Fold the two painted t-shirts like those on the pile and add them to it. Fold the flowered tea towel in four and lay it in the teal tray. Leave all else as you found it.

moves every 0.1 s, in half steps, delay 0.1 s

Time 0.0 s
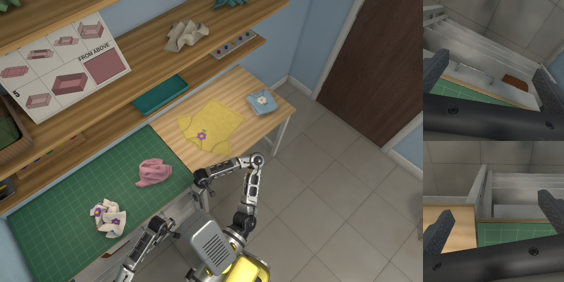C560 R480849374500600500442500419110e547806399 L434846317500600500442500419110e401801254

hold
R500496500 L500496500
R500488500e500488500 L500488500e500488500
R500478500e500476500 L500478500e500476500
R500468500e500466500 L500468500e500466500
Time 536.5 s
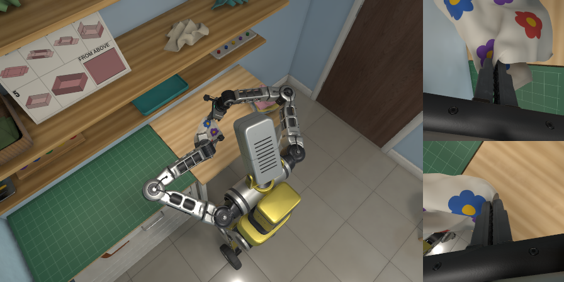C560 R488797459452587508507495600002e585760466 L478797426482574565520567429004e435752341

R501454496504512523500 L466454507512506504500
R501454496502512523500 L468454507512506504500
R496454497502512523500 L470454509514504502500
R492454497504512523500 L470454511514502502500
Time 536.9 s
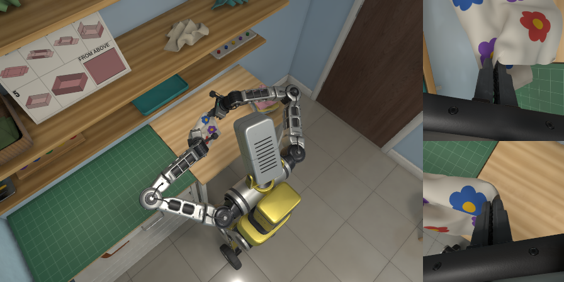C560 R488787458439578515517494598002e591759466 L471787427484568572514574434004e434752332

R493456495505510521500 L472454512513500504500
R493456495505510521500e511488496 L472454512513500504500
R492454497505510521500e509486495 L474456512514500502500
R492454497504510523500e507488495 L472454512514500502500
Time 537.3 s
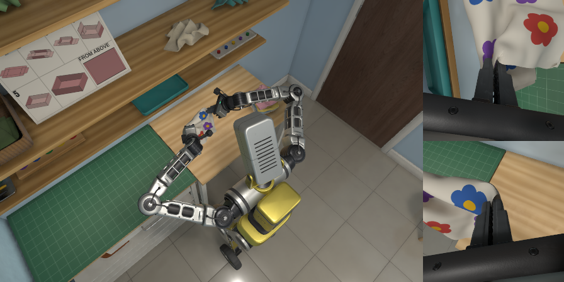C560 R487777457428566523526495596002e593757465 L465777430483560578512580442004e433753328

R493454495502510523500 L472454512516500503500
R493456495503510521500 L474454512513500504500
R492458499503508517500 L478458509512498504500
R492460501504506513500 L487460506510498502500
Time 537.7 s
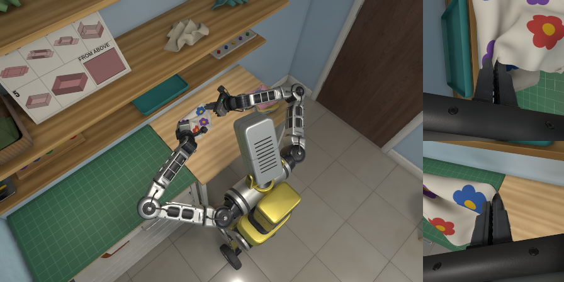C560 R485768456421554529533497594002e595755464 L460768432482552584511586449004e433753325

R493460503502506511500 L491462505510496502500
R493462503500506510500 L491462505510496502500
R493462503502506511500 L491462505510496502500e505488497
R494464501502506511500 L491464505510498504500
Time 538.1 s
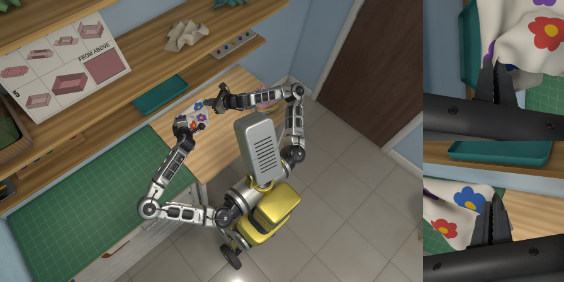C560 R484759457418546534538499593002e593753464 L457760433480545587510589456003e433752325

R498478500 L495478503
hold
L500500500
hold
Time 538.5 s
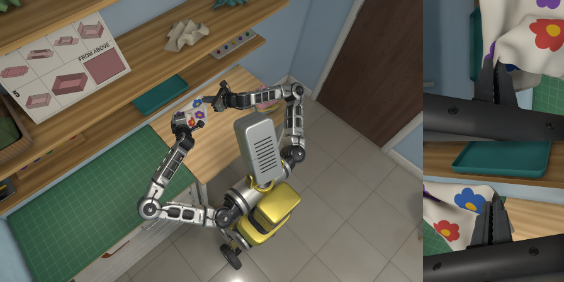C560 R483754457417541537541500591002e592751463 L455754434478541589509591460003e434750324

R500500500
hold
hold
hold
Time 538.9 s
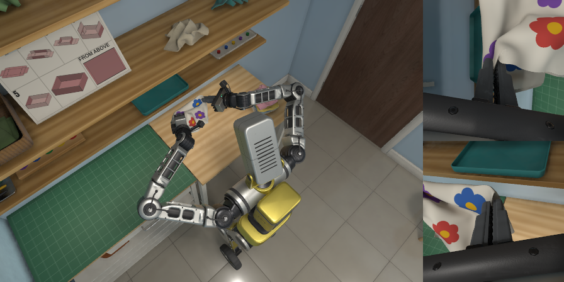C560 R483754457417541537541500591002e592752463 L455754434478541589509591460003e434750324

hold
hold
hold
hold
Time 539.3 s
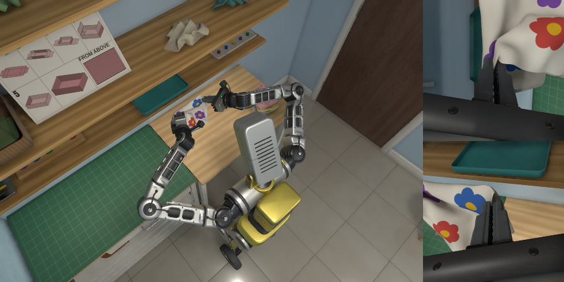C560 R483754457417541537541500591002e592752463 L455754434478541589509591460003e434750324

hold
hold
hold
hold
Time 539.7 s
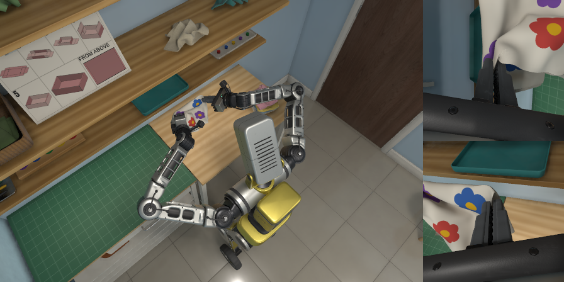C560 R483754457417541537541500591002e592752463 L455754434478541589509591460003e434750324

hold
hold
hold
hold
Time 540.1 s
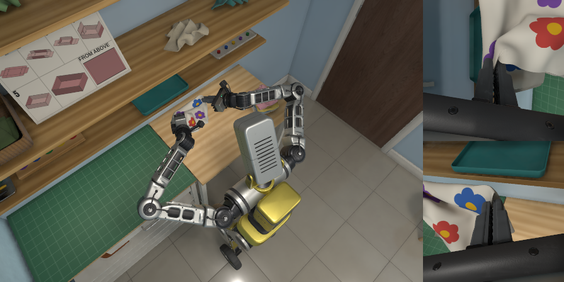C560 R483754457417541537541500591002e592752463 L455754434478541589509591460003e434750324

hold
hold
hold
hold
hold
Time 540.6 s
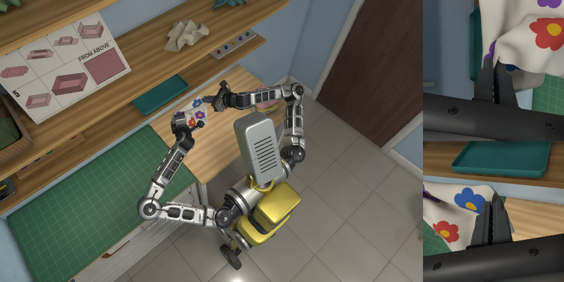C560 R483754457417541537541500591002e592752463 L455754434478541589509591460003e434750324

hold
hold
R500500500489506506500 L500500500501498496500
R498500500476512512500 L498500500501496492500
R498500500471514514500e500500500 L498500500503496492500
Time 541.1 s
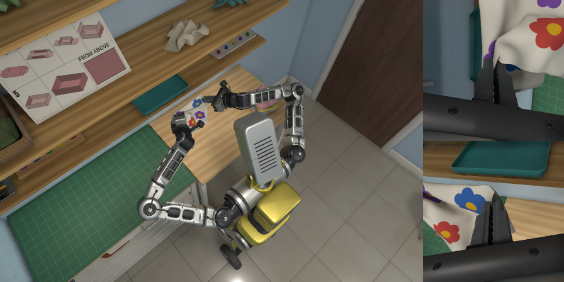C560 R483754457416541537542504591002e592752463 L455754434478541589511591461003e434750324

R498500498472514512500 L498500500503498492500
R500500498472512512500 L498498498501498492500
R500500500469512513500 L498498498501496492500
R500500500469514513500 L500500500503496492500
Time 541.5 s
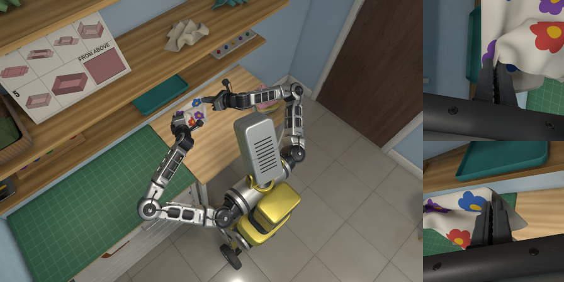C560 R482754457416541537549524584002e592752464 L455754434479541589516591462003e433751324

R500500500472514512500 L498500500503496492500
R498498500472514512500 L496500497501496492500
R498498500471514514500 L498500498501496492500
R500500500471514514500 L498500498501496492500
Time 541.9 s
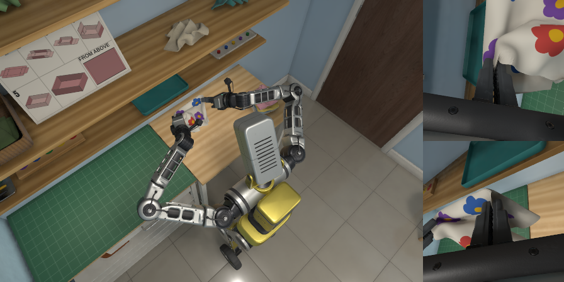C560 R482754456416541536553549569002e591754464 L455754434479541589523590464003e433751324

R500500500472514512500 L498500498501498494500
R500500500472514512500 L498500498501498492500
R500500500472514512500 L498500500503496492500
R500500500471514514500e500500500 L498500500503496492500
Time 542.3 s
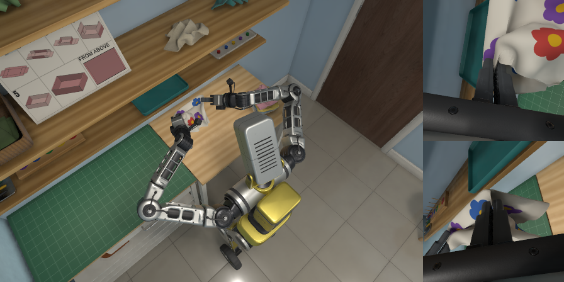C560 R482754456416541535554565553002e590755465 L455754433479541589528590465003e433752324

R500500500471514514500 L498500498501496492500
R500498498472514512500 L498500498501496492500
R498500500474514510500 L496500497501496492500
R498500500474512510500 L496500497502496490500
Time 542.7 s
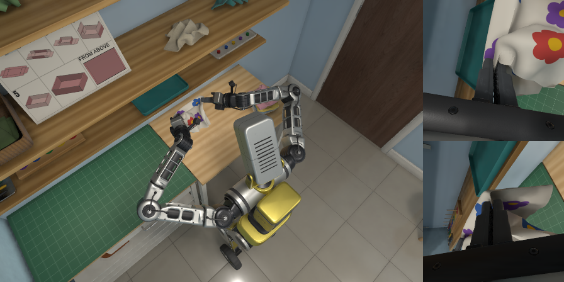C560 R482754456416541535552580532002e589756465 L455754433480541589534588468003e433752324

R500500500474512512500 L496500497502494490500
R500500500474514512500 L496500497502494490500
R500500500474514510500 L496500497501496492500
R500500500474514510500 L496500497504496490500
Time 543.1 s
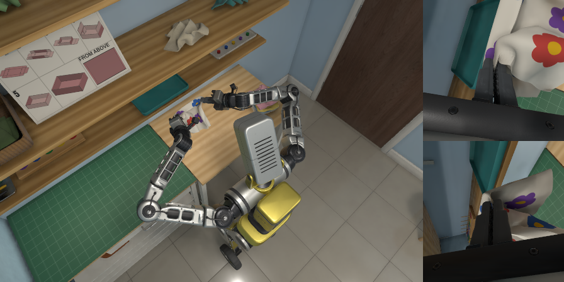C560 R481754456415541535546588510002e588757466 L454754433480541589541586470003e433753323

R500500500474514512500 L496500497504496490500
R500500500474512512500 L496500497502496490500
R498500500474512510500e498500500 L496500497502494490500
R498498500474514510500 L496500497501494492500
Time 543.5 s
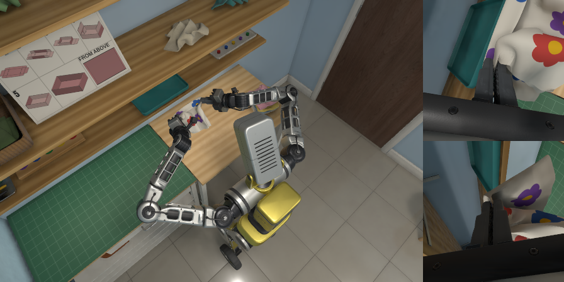C560 R481754455415541534538591485002e587759466 L454754433481541589549583473003e432754323

R500498498474514510500 L496500497501496492500
R500500498474512512500 L496498497502496490500
R498500500474512512500 L496498497502496490500
R498500500474514510500 L496500497502496490500
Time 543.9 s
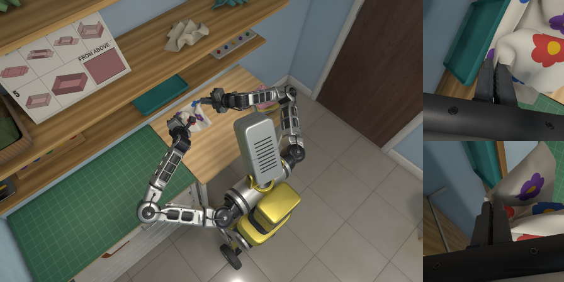C560 R480754455415541534529589466002e586760466 L453754432481541589554580475003e432754322

R500500500474514510500 L496500497504494490500
R500500498474512512500 L498500498503494492500
R500500498476512510500e479526505 L498500498501496492500
R500500500485508506500
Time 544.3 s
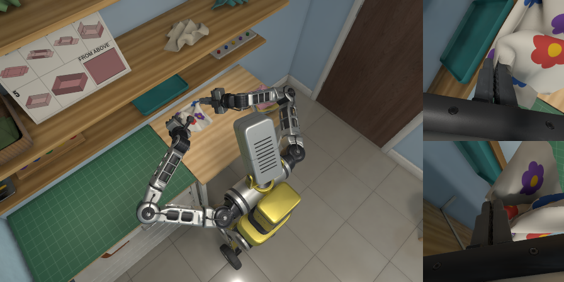C560 R480754455415540534516581444002e585761467 L453754432481540589561576479003e432755322

hold
hold
R502500500500500500500
hold
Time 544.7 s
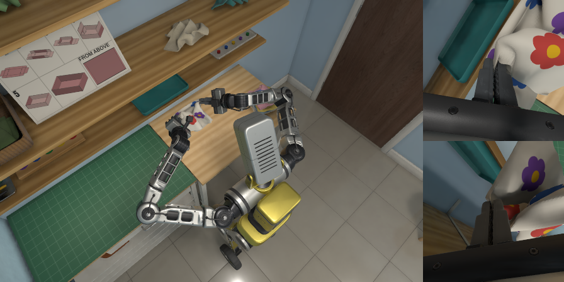C560 R480754454415541534512578438002e582764467 L453754432481541589563575479003e432755322

hold
hold
hold
hold
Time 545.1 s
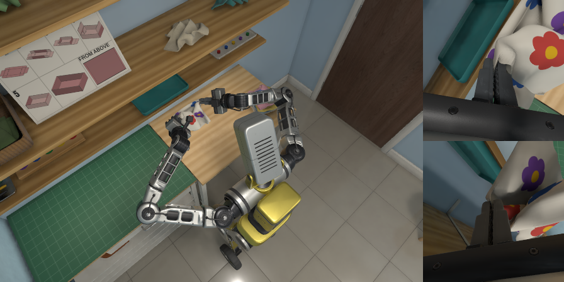C560 R480754454415541534512577438002e582764467 L453754432481541589563575479003e432755322

hold
hold
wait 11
B495500501
B482500501
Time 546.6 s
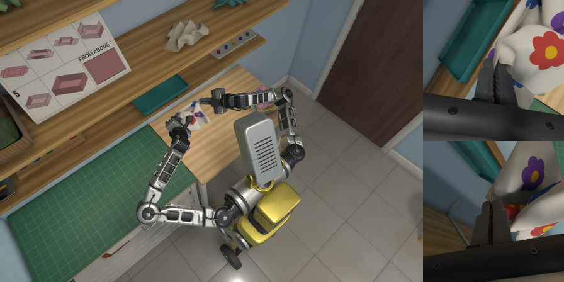C560 R480754454415541534512577438002e582764467 L453754432481541589563575479003e432755322

B467500500
B454500499
B448500500
B449500500
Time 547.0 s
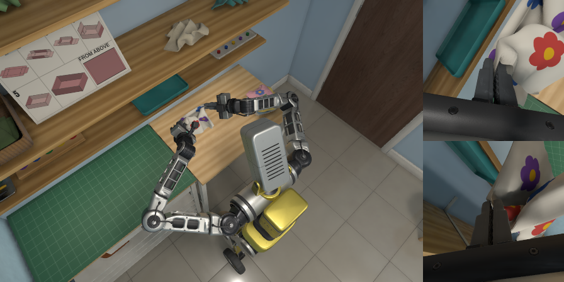C560 R488754445415541534512577438002e590764458 L460754422481541589563575479003e440755312

B458500500
B472500500
B489500500
hold
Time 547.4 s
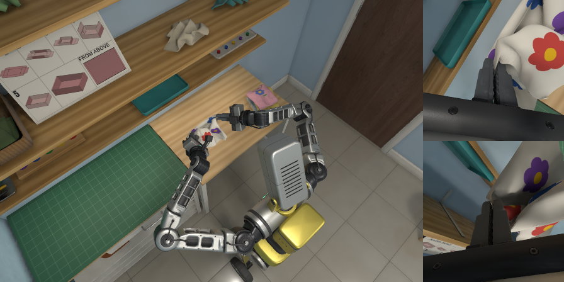C560 R500753430415540534512578438002e602764443 L473753407481540590563575480003e452755298

hold
R500500500 L500500500 B499500500
hold
hold
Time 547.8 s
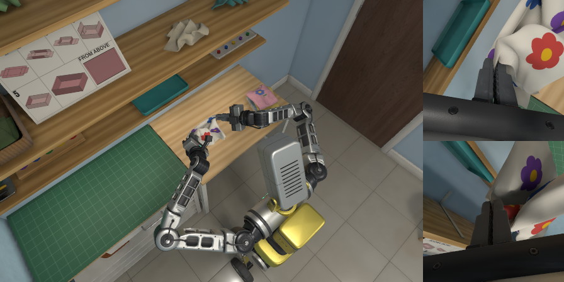C560 R500754431415541534512577438002e603764443 L472754408481541589563575479003e452755298

R500502502
R500508502e500508500 L498508502e500508500
R500516500e500516500 L500516500e500518500
R500526500e500528500 L500526500e500528500
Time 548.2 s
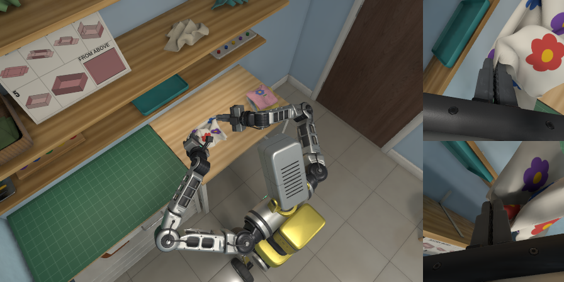C560 R500754430415541534512577438002e603765443 L473754407481541589563575479003e452756298

R500536502e500538500 L498538500e500536498
R500546500e502546500 L500548500e498544498
R500554500e504548501 L500554500e498548498
R502556500e504550501 L498554500e498550498
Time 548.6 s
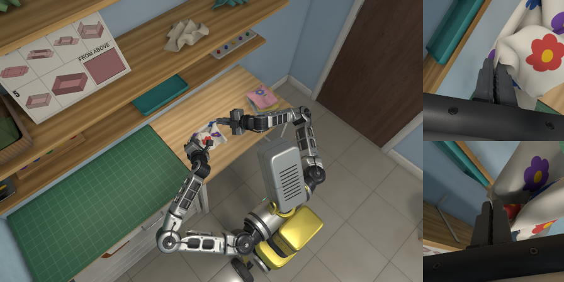C560 R500762430415541534512577438002e603773443 L473763407481541589563575479003e452763297

R502548500e502548500 L498548500e498548500
R500540500e500544500 L500540498e500544500
R500540500e500542500 L500540498e500542500
R500542500e500542500 L500542500e500542500
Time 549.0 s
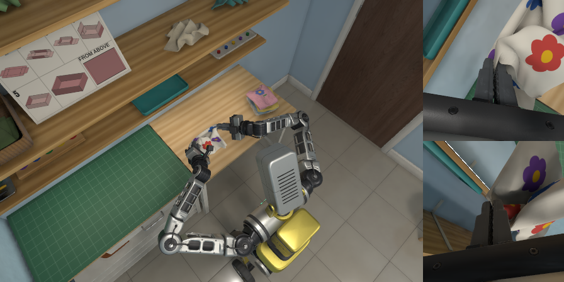C560 R500773430415541534512577438002e603783443 L473773407481541589563575479003e452774297

R502542502e502542500 L500544500e500542500
R502542500e502542500 L500544500e500542498
R500542500e500544500 L498542500e500544498
R500544500e500546500 L498544500e500546500
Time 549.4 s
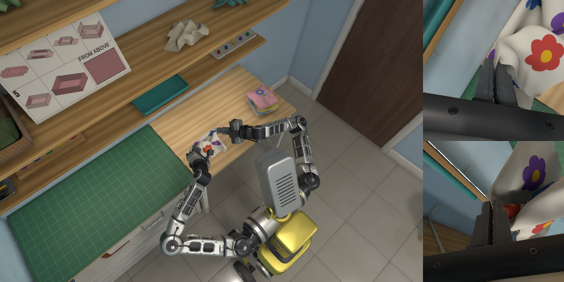C560 R500783430415541534512577438002e603792443 L473783407481541589563575479003e452783297

R500546500e500546500 L500546500e500546500
R502544500e502544500 L500544500e500544500
R500544500e502544500 L500544498e500544498
R500544500e500544500 L500544498e500544498
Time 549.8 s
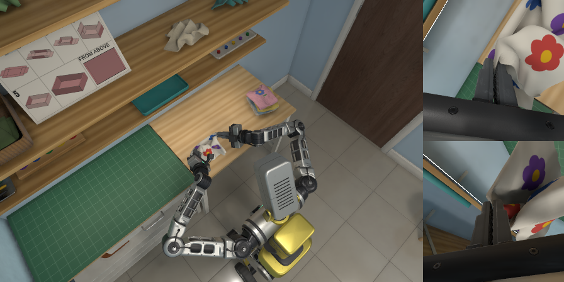C560 R500793430415541534512577438002e603802443 L473793407481541589563575479003e452793297

R500544500e500544500 L498542500e500544500
R502536502e500540500 L498536500e500542500
R500526500e498532498 L500528500e502534502
R500516500e498520500 L500516500e502520500
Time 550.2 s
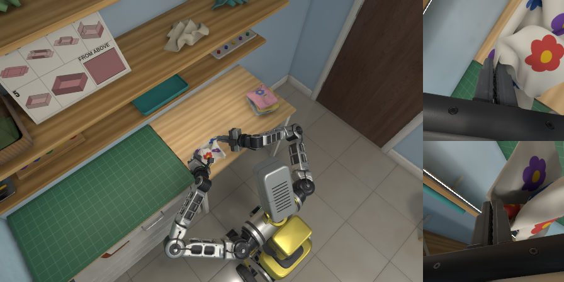C560 R500801430415541534512577438002e603812443 L473801407481541589563575479003e452803297

hold
hold
hold
hold
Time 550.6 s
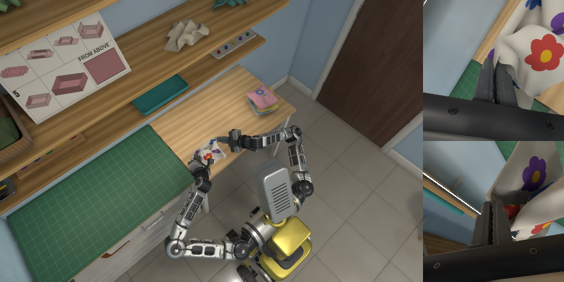C560 R500803430415540534512578438002e603814443 L473803407481541589563575479003e452805298

hold
hold
hold
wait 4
R499502506509494493500 L497502506497506508500
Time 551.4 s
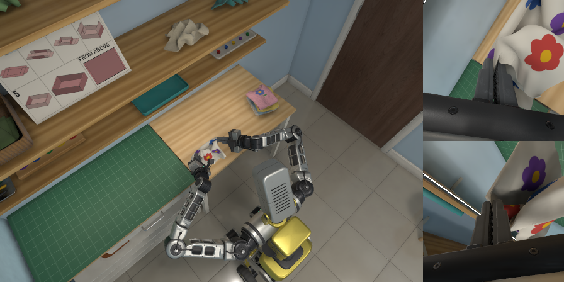C560 R500804430415541534512577438002e603814443 L473804407481541589563575479003e452805297

R496504512520486487500 L496504512492510515500
R495506515525484486500 L496508513489512518500
R495506515523484485500 L494506513489512518500
R496506513523484483500 L494504513489512518500
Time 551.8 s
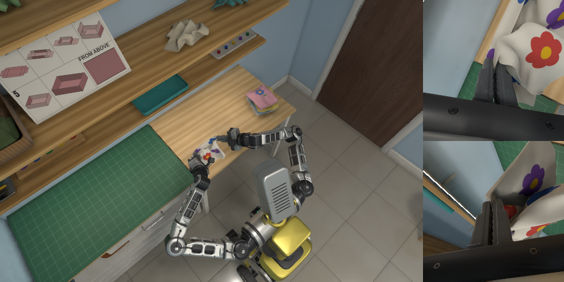C560 R499805432416543531525584451002e603814443 L472805410483544588552580470003e453805299

R495506515525486484500 L494504513489512518500
R495504515525486486500 L494506513491512517500
R496504513523484485500 L494506513491512517500
R496504513523484483500 L494506513489512518500
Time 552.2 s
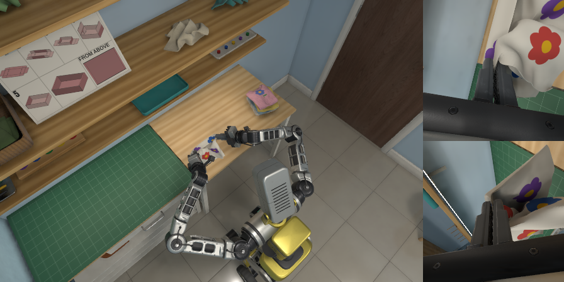C560 R498806435417548530539587470002e603813443 L471806413485549586538583460003e453804302

R495506515523486483500 L494504513489512518500
R495506515525486486500 L494506513489512518500
R496506513523484485500 L494506513489512518500
R496504513523484483500 L494506513489514518500
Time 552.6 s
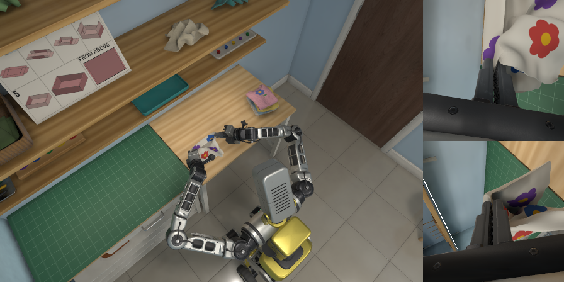C560 R497807439420552529552585491002e602812442 L470807416486554583522584450003e454803306

R495504515525484484500 L494506513489514518500
R495506515525484486500 L494506513489512518500
R495506515523486485500e496490497 L494504513491512519500
R495504515523486485500e497484495 L494504513491512519500
